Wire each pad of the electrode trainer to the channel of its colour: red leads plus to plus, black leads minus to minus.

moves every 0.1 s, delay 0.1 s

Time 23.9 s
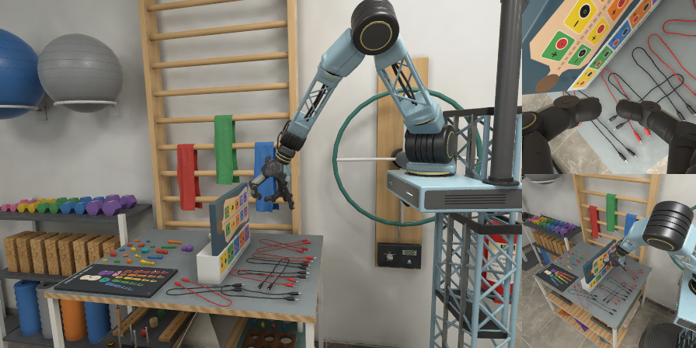C509 R503581562458589515581530550015t500479658i530625657m500518660r470625656e579447475

R524512477495484487500e495521480
R528511479495485486500e496520481
R530509481496486486500e496520482
R531507483496488486500e497520482
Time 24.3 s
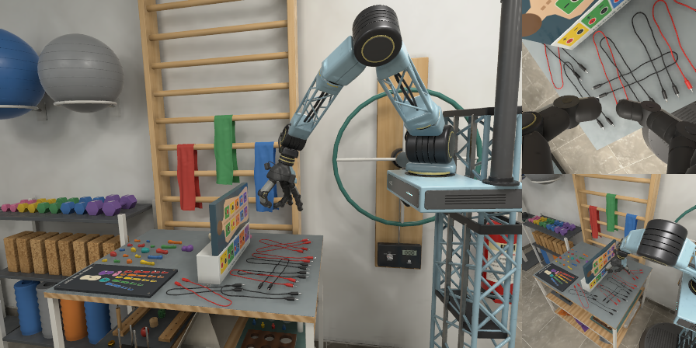C509 R513586552473596502573519566015t500479658i530625657m500518660r470625656e578455466

R532504484496489486500e498520483
R532502486496490485500e498520484
R532500488496491485500e498519486
R531498488496492486500e499518486
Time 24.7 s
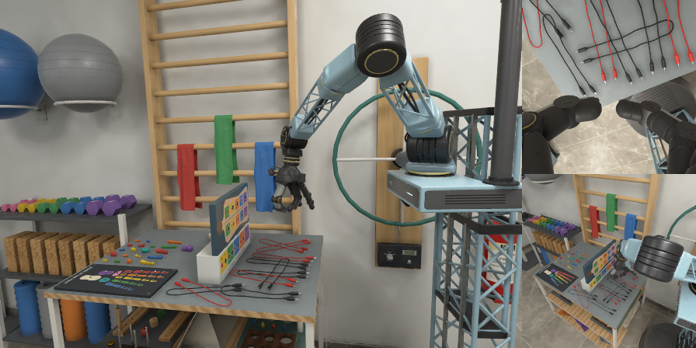C509 R527588546492600494565509575015t500479658i530625657m500518660r470625656e578463459

R531497490497494486500e499518487
R530495491497495487500e500516488
R528494492497495487500e499516489
R526493493497496488500e499515490
